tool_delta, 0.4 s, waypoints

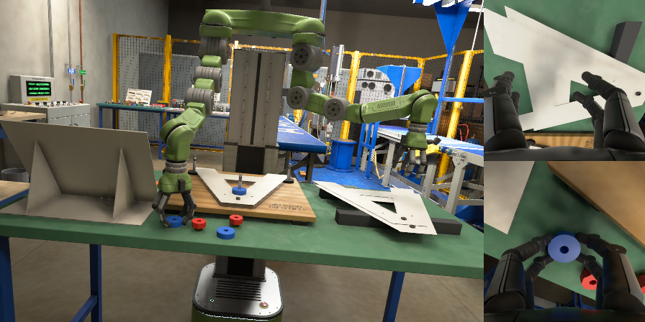R -168 388 883, 0 100 0, 83 0 56, 32, tips 18 -24 146, 18 24 146, -18 24 146, -18 -24 146. L 640 242 1151, 0 100 0, -3 0 -100, 102, tips 17 35 151, 18 -83 142, -18 -83 142, -18 23 147. Base. Camera 402, 2 21 98, 100 -8 0

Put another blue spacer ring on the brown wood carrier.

R499502479500500501485t500513496i500483494m500481494r500518494 L499499500500500500499t500500500i500500500m500500500r500501499 B500501500
